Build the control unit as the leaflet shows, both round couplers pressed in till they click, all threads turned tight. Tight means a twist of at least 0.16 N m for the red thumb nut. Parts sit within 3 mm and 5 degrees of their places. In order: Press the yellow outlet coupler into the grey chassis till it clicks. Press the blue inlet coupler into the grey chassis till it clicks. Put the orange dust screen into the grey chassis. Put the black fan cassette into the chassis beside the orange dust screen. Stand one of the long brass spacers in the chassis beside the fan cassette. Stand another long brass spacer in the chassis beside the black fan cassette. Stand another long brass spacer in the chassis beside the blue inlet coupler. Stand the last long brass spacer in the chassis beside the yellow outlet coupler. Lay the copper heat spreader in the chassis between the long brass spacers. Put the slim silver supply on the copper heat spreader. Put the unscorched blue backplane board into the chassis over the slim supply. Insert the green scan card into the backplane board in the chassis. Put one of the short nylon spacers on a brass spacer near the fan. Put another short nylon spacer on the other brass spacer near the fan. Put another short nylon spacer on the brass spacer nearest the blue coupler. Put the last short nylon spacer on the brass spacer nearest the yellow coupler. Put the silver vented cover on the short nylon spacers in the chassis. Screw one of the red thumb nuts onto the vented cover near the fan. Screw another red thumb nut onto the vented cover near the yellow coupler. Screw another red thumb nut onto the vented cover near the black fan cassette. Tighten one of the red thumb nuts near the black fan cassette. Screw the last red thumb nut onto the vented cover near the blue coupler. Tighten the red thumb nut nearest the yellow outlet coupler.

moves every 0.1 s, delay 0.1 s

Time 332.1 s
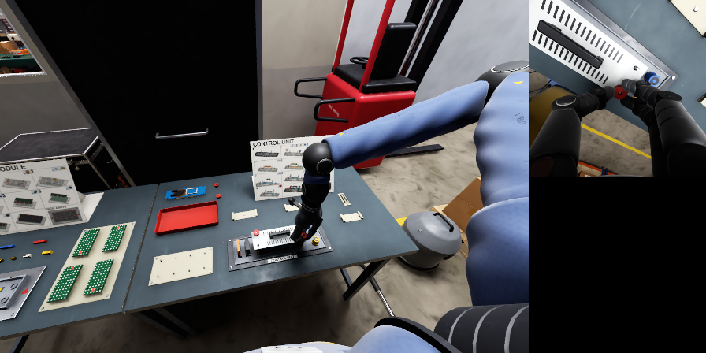C544 R531667347500600500576499564009t500484675i515515677m485516677e628537356 E488543

R498499499500526501500
R498499500500533501500e506502496
R499499500500531500500
R499499499500522500500
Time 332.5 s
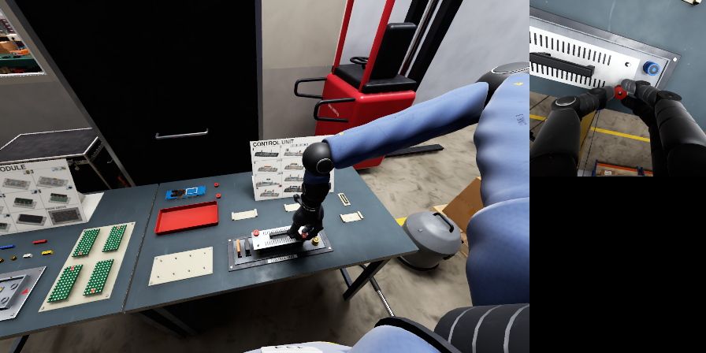C544 R531668347500600500595500532010t500484675i515514677m485517677e628538356 E488543

R499499498500496500500i500485494m500479492
hold
hold
hold
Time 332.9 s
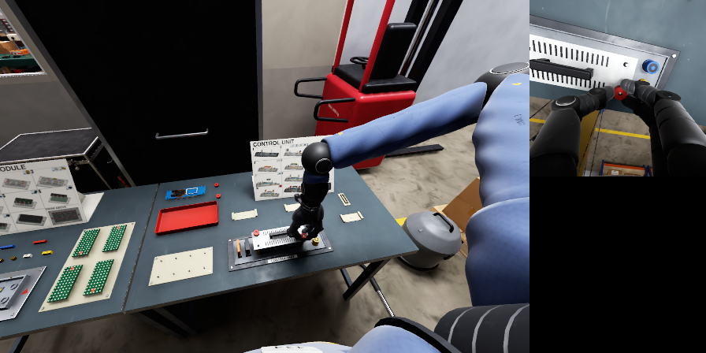C544 R531668347500600500595500531010t500484675i515513677m485518678e628538357 E488543

hold
R500499498500499500500t500517493i500489495m500483494
R500499498500498500500t500506498i500496498m500494498
R499498498t500499500i500501500m500501500
R499496498t500498500i500502500m500502500
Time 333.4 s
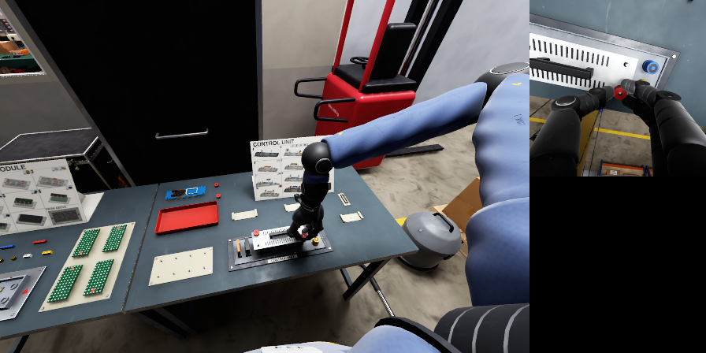C544 R531667347500600500595500532011t500483676i515514677m485518678e628538356 E488543

R500493498t500497500i500503500m500503500
R500488498t500496500i500503500m500503500
R499485498t500495500i500507500m500504500e506490495
R499486499i500507500m500502500e506491495
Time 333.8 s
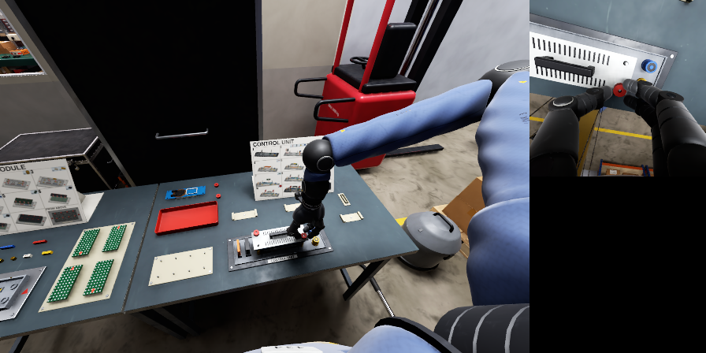C544 R531664347500600500595500532019t500479676i515518678m485522678e628536356 E488543

R499491500t500497501m500501500e505494496
R499496499
hold
hold
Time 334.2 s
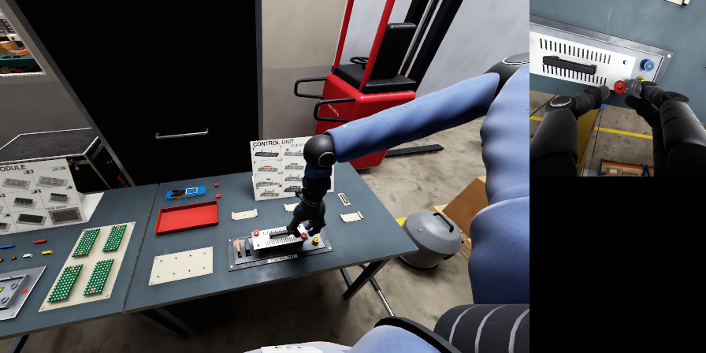C544 R531661347500600500595500532027t500475677i515524678m485524678e629533355 E488543

R498492500
R495484502
R483479510
R469479518
